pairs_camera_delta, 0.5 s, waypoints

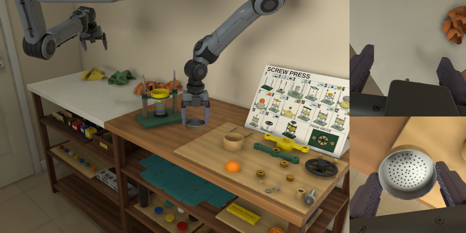R 82 18 1273, 2 92 40, 100 -2 0, 79. L -408 -357 1650, -1 53 85, 100 -7 5, 94. Base. Camera 648, -2 -92 -40

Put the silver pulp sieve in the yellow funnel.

R: position x=-67 y=-132 z=+124 rotation rx=-0.1 ry=+0.0 rz=+0.0 grip=-10 | L: position x=+0 y=+0 z=+0 | base forward=+0 left=+0 turn_left=+0.0
